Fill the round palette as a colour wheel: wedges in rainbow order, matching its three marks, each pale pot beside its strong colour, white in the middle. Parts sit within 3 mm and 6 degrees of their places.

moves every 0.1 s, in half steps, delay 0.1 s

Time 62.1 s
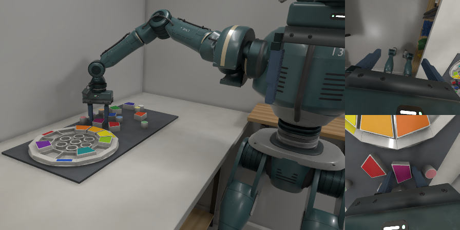C518 R434603511500600501400500501044e495504513 L554526333500600500414500552110e627483338

R500498500500500500460
R500498500500500500490
R500500500500500500490
R500500500500502500490
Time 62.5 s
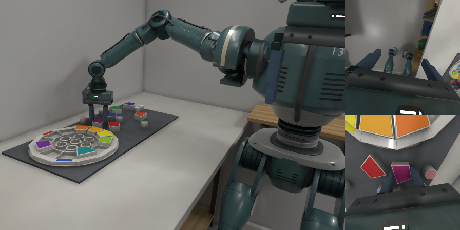C518 R434603511500600501400500501041e495504513 L554526333500600500414500552110e627483338

hold
R500500500500500500500
hold
hold
R500480500
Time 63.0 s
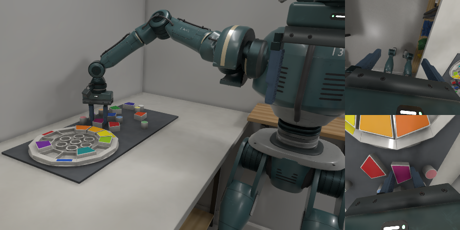C518 R434603511500600501400500501041e495504513 L554526333500600500414500552110e627483338

R498460499500502500500
R497450495500510500500
R493456487500522500500
R485468478500542500500
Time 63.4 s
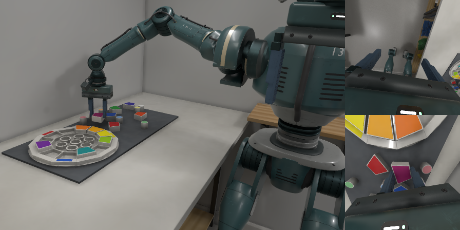C518 R434595510500600501400500506041e497501514 L554526333500600500414500552110e627483338

R479482465500560503500
R475494457500572503500
R474498456498576503500e476500476
R471500456498578503500
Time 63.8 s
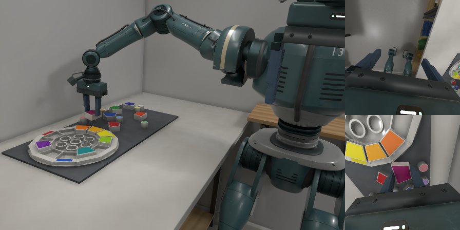C518 R429591502498600501412498548041e495500512 L554526333500600500414500552110e627483338

R472500455498580503500
R473502453498580503500
R472500455498580503500
R472500455498580503500
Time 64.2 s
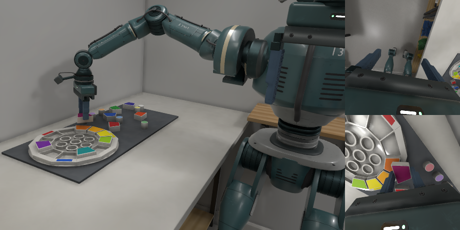C518 R423592493496600500452498588041e490501507 L554526333500600500414500552110e627483338

R472500455495578503500
R472500455495580503500
R472500455495580503500
R471498456495580503500e481520479
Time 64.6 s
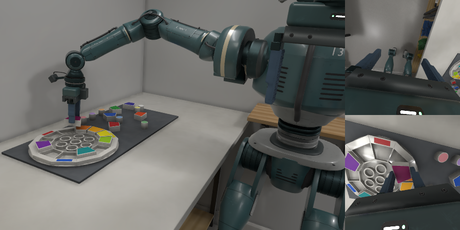C518 R417592483493600500507501600041e486505503 L554526333500600500414500552110e627483338

R472498455495580503500
R472498455492580504500
R470500454492578504500
R469498455492578504500
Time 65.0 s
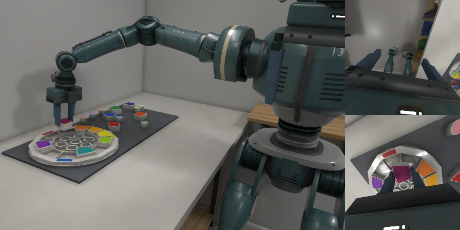C518 R412591473490600500560506580041e483510499 L554526333500600500414500552110e627483338

R469498455492578504500
R468498454491578505500
R469500455491576505500
R474508462492562504500
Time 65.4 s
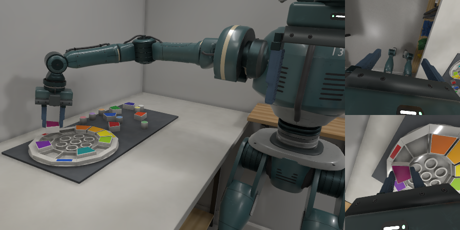C518 R406592464488599499593512535041e480527497 L554526333500600500414500552110e627483338

R481516472495544503500
R490522484499524502500
R497518495
R500514500
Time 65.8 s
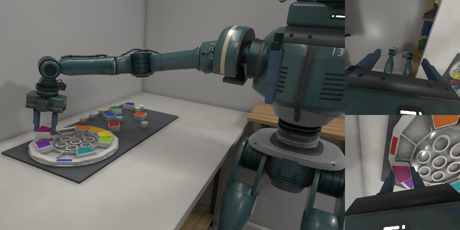C518 R403595459487599500599513508041e479539490 L554526333500600500414500552110e627483338

R500508500499500502500
hold
R500500500500500500500
hold
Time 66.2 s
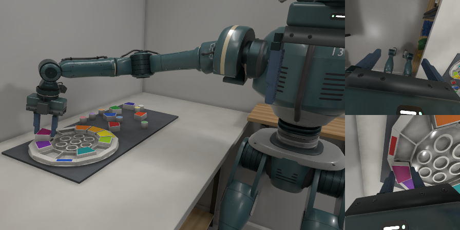C518 R403597459486599499599514508041e479539490 L554526333500600500414500552110e627483338

hold
R498502499
R497504498
R497508498
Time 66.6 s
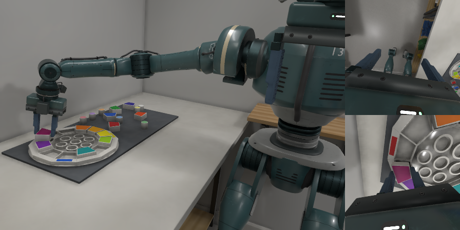C518 R403597459486599500599514508041e479540489 L554526333500600500414500552110e627483338

R500508497
R504506501
R508504503501500496500
R500506503503502487500
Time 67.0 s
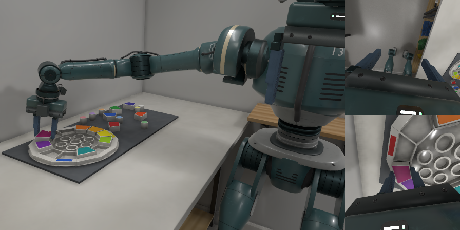C518 R403599459486599500599514508041e479540489 L554526333500600500414500552110e627483338

R494510501503502477500
R496520499503500480500
R497534498502498491500
R496536499
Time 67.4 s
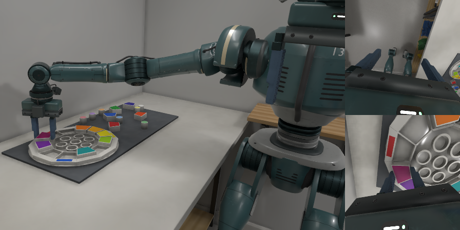C518 R403601459500600501600500507041e476543477 L554526333500600500414500552110e627483338

R497528500500500500500
R497524500
hold
hold
R499512502
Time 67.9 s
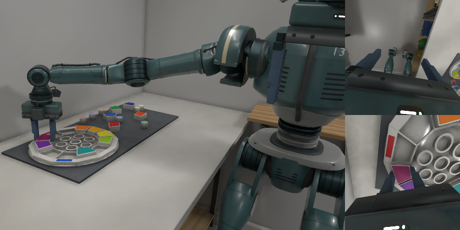C518 R403602459500600501600500508041e476544474 L554526333500600500414500552110e627483338

R500504500
R502500501
R502500501500500500510
R500498500500500500509
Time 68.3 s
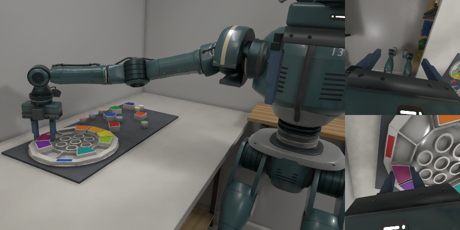C518 R403602459500600501600500508041e476544476 L554526333500600500414500552110e627483338

R499498502
hold
R500498500
R500484500
R505468504
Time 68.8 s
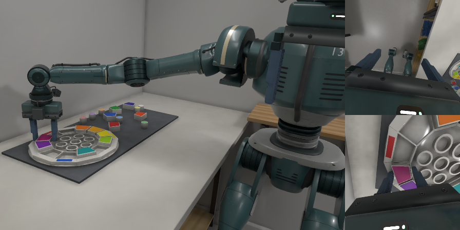C518 R403602459500600501600500508050e476544476 L554526333500600500414500552110e627483338

R521462522500498500500e512492553
R537464537500496500500e521476586
R543476542500494500500e521448593
R541490535498496499500e519424576
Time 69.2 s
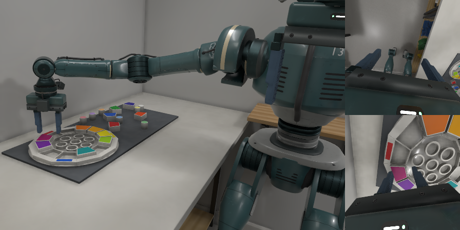C518 R407595463500600501600500509050e478541486 L554526333500600500414500552110e627483338

R538500530498496496500e513392551
R537500527498496496500
R538500530500496497500
R536498531
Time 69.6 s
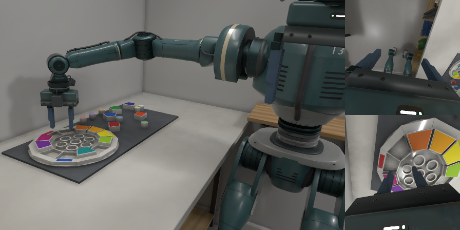C518 R414593469500600501599500513050e481520498 L554526333500600500414500552110e628483337

R549498544498494499500
R570500563498492499500
R589500581498490499500
R600500590498488499500
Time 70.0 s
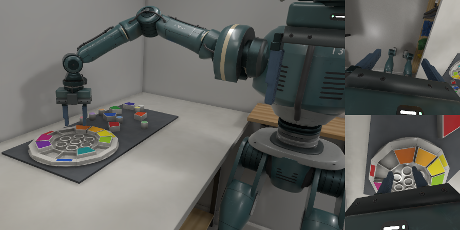C518 R424593478500600501598500518050e485500499 L554526333500600500414500552110e628483337

R605502593500488500500
R597508587501488498500
R579514571500490497500
R551520545500494497500
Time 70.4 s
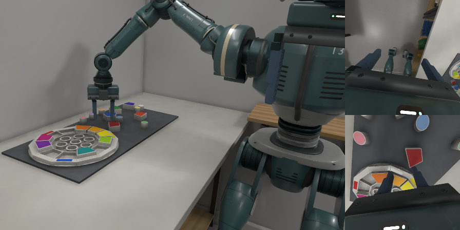C518 R444593497499600500597501526050e497486506 L554526333500600500414500552110e627483337

R525518523
R509514507501498498500
R503508502
R500504500
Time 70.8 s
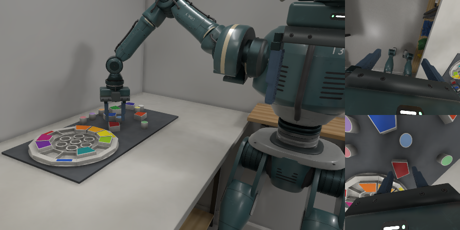C518 R452597503500600500596500529050e500485509 L554526333500600500414500552110e628483337

hold
hold
hold
R496514499500502500500
R492526497
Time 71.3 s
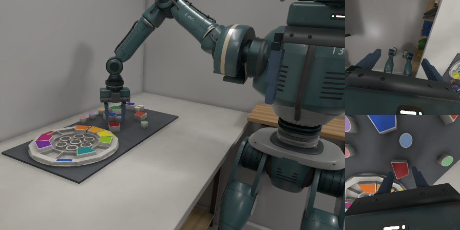C518 R452597503500600500596500529050e500486509 L554526333500600500414500552110e628483337

R495528496
R498520499500500500460
R499510502500500503460
R500502500499500502460
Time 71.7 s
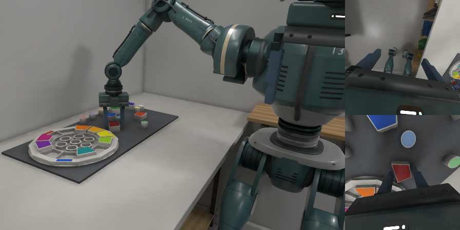C518 R451602503500600500596500528046e497489508 L554526333500600500414500552110e628483337

R500500500500500500490
R500500500500500500490
R500500500500500500490
hold
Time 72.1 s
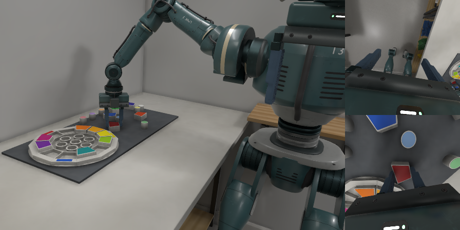C518 R451602503500600500596500528041e497489508 L554526333500600500414500552110e628483337

hold
hold
R500480500
R497462500500502500500
R485450490502508501500
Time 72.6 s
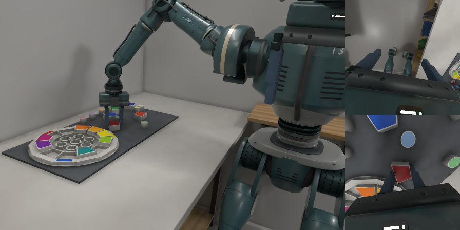C518 R451600503500600500596500528041e498488508 L554526333500600500414500552110e628483337

R469454478502514501500
R437468460503528505500e476496466
R411482442502540507500
R395496429504548508500
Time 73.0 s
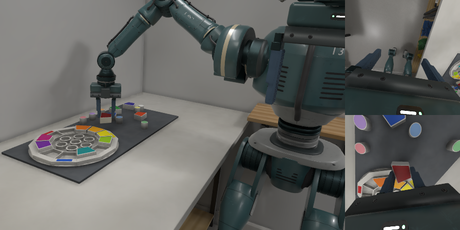C518 R441592497497600501599503513041e498485505 L554526333500600500414500552110e627483338

R389498427503552510500
R398502432503548510500
R405502437500544510500
R417504447500536510500
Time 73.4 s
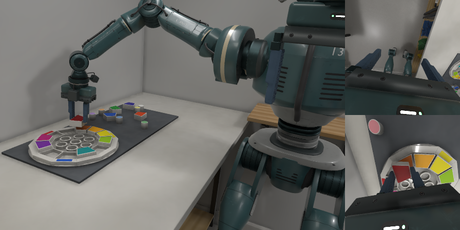C518 R420591482493600505597508479041e486494496 L554526333500600500414500552110e627483338

R434510458501530508500
R446516468501524506500e474554472
R462518477499516504500
R480518489499508504500
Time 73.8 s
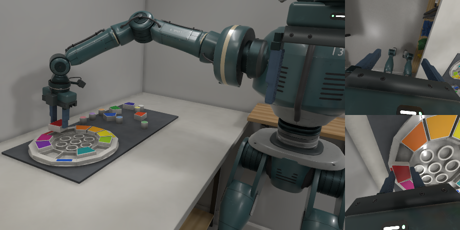C518 R407594473489599507590512459041e479507490 L554526333500600500414500552110e627483338

R494514495
R498508496
R498506499500500500500
hold
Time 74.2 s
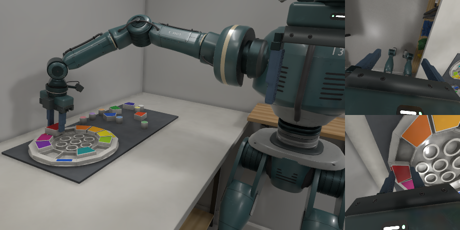C518 R405596472488599507589514457041e477510488 L554526333500600500414500552110e628483338

hold
hold
R500490497
R498482496
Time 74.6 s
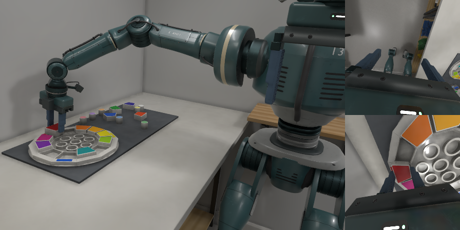C518 R405597472488599507589514457041e477511488 L554526333500600500414500552110e627483338

R493490492500498503500
R492504491
R493510492
R497506498
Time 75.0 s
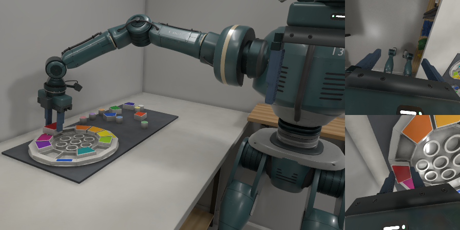C518 R404596470487599507590515458041e477510487 L554526333500600500414500552110e627483338

hold
R500500500
hold
hold
R501504498499498502500
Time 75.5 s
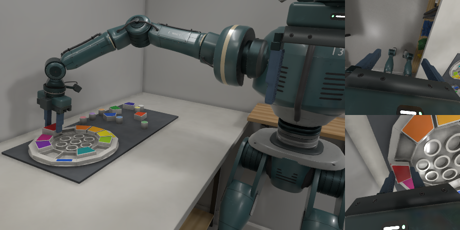C518 R404596470487599507590515458041e477511486 L554526333500600500414500552110e627483338

R502508497498498503500
R505508497
R507506495497500498500
R504506498496500489500
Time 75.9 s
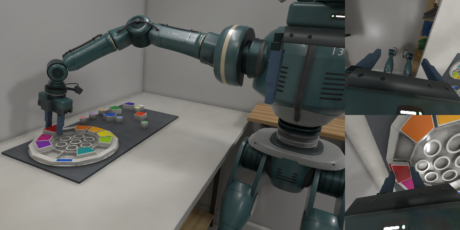C518 R405598470485599505590515459041e477511487 L554526333500600500414500552110e627483338

R498508506492502481500
R497512508491502480500
R499524504
R499534504e486508456
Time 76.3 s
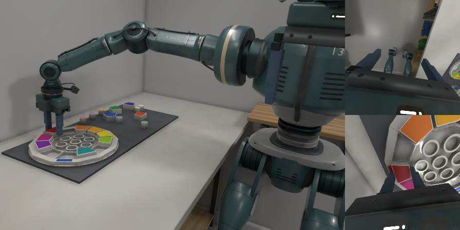C518 R405600469498600499591502458041e475515483 L554526333500600500414500552110e627483338

R499528504e488496454
R501522506e494496472
Re496502489
hold
